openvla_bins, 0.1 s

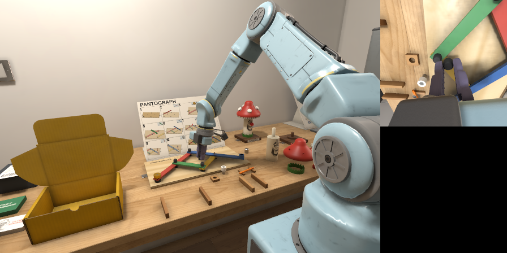R 47 120 750, -12 98 17, -55 -21 81, 15. Base. Camera 403, -5 -96 -29

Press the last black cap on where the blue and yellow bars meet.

140 123 142 128 128 128 0 128 128 128
